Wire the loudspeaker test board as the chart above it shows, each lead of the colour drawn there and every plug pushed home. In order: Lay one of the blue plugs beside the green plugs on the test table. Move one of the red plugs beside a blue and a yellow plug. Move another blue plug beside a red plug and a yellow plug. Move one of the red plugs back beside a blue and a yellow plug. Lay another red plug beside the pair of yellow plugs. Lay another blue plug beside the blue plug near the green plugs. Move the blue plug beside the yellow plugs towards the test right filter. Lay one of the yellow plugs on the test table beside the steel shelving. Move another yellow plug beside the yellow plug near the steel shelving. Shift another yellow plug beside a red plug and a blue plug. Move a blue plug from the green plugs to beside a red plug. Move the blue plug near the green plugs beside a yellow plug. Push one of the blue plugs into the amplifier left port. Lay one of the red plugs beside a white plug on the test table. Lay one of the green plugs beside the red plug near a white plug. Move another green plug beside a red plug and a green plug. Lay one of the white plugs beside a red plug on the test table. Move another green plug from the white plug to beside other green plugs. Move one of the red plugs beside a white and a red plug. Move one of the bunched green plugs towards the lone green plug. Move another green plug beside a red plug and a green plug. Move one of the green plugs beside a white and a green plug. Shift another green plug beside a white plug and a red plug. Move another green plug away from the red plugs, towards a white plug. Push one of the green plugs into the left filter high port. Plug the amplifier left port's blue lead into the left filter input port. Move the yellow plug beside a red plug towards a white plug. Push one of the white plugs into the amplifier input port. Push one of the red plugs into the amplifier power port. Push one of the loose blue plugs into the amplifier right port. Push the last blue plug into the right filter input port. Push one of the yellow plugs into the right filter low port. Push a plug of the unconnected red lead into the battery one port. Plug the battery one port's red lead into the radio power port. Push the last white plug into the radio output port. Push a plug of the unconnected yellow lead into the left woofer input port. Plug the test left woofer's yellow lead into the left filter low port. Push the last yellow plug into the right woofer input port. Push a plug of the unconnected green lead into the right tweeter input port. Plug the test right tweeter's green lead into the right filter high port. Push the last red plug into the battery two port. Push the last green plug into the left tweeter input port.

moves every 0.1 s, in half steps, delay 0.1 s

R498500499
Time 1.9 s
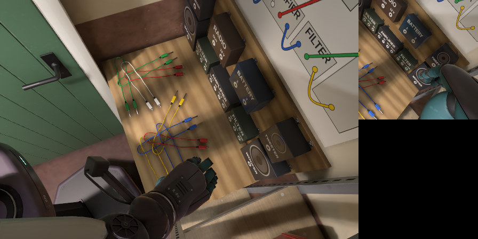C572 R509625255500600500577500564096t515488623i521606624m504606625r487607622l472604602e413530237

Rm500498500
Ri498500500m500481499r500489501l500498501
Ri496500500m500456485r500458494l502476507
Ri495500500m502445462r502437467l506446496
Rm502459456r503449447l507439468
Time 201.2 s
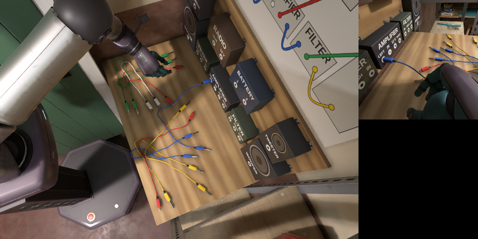C572 R499696365559577526540500409011t515528625i515565625m506543575r490540566l479539559e464587324

R474550574500450500500
R478544565500456500500
R483534552500466500500
R489524534502476498500
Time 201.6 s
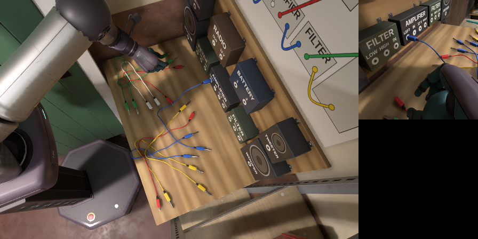C572 R495704378550577540563500422011t515528625i515565625m506543575r490540566l479539559e461593330

R492512521
R494506507502492500500
R498500502
R498498498500498500500
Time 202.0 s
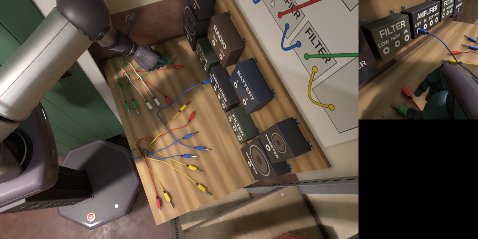C572 R494707382547576545569500427011t515528625i515565625m506543575r490540566l479539559e460595332

R500498498
hold
R500500498t500499500i500501500
R504508501
R507518506
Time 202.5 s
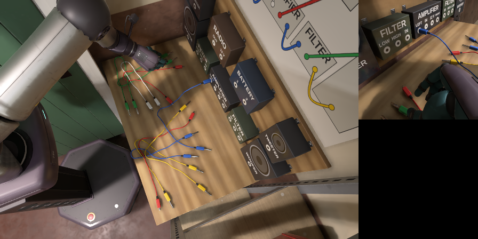C572 R494707382546576545569500428012t515528625i515566625m506543575r490540566l479539559e461595332

R516536513500502500500
R522552521
R524560523
R522560521500502500500
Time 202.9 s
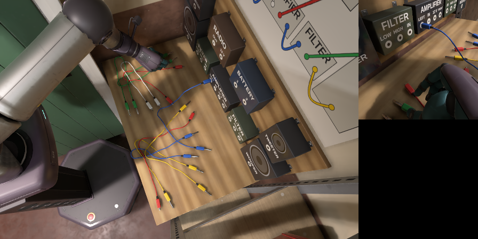C572 R497713384547577544569500427013t515527625i515566625m506543575r490540566l479539559e461600333

R516552513
R509542508
R504528503
R500518500
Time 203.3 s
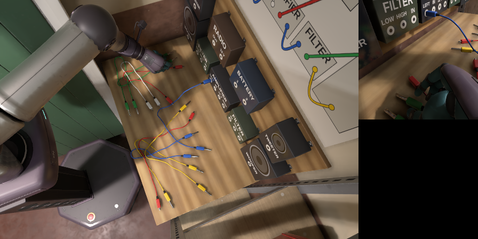C572 R499721387547577544568500427013t515527625i515566625m506543575r490540566l479539559e460609335

hold
hold
hold
Rt499505500i500495500
hold
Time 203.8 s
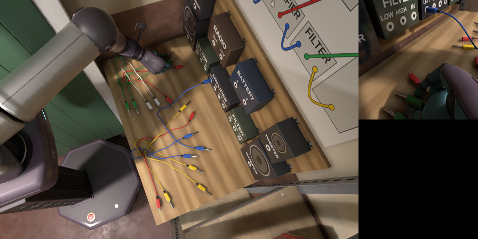C572 R499723387547576544568500427012t516527625i515566625m506543575r490540566l479539559e460611336

Rt499506500i500495500
Rt499506500i501494500
Rt499506500i501494500
Rt498506500i500494500
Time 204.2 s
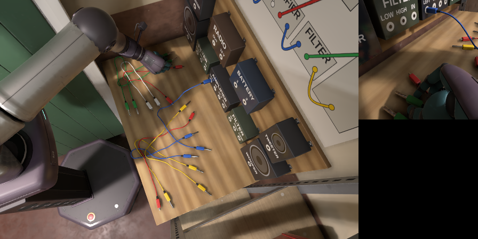C572 R499723387547576544568500427005t516532625i516561626m506543574r490540566l479539559e460612336

Rt498505498i500495498
Rt500513495i502487495m500500497r500500498l500501498
Rt501520491i504480491r500500497l501500497
Rt501523491i504479491m500500497r500500497l501501497
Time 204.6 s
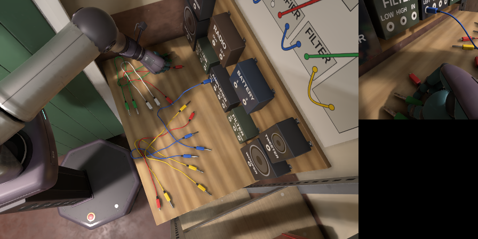C572 R499723387547576544568500427002t517534625i516558626m506544574r490540566l478539559e460612336

Rm500500497r500500497l501501498
R501496496m500500497r500500497l501501498
R501490496m500500497r500500497l500500498
R499480496m500500497r500500497l500500498
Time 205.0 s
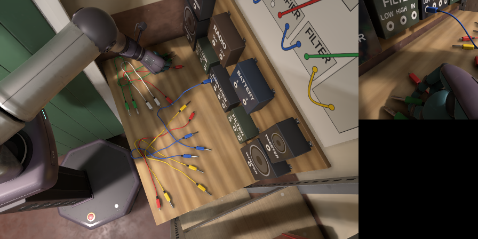C572 R499723387547576544568500427000t517535624i519557626m506544570r490540562l479540556e460612336

R497470495t502515495i499485494m500500497l500500498
R495464495t504509498i498490497m500500497r500501497l500501498
R495468495t505509498m500500497l500501498
R497476495t505510497i502490497l500501498
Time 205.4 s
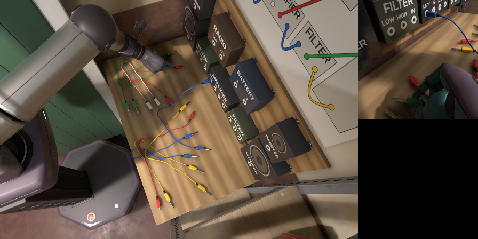C572 R499719387547577544568500427001t514535624i516558626m506544566r490540559l479541553e460608335

Rt503510497m500501498r500501499
hold
hold
Rt500510497r499501499
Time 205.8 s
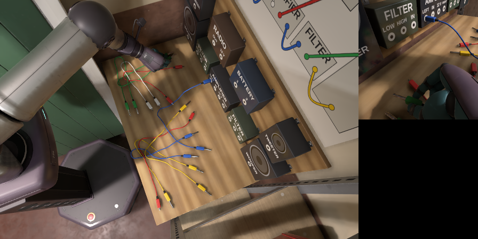C572 R499717386547577544568500427001t517535625i516558626m506545563r490541557l478541551e460606335

hold
hold
R500498492500506500500
R499496484500512500500
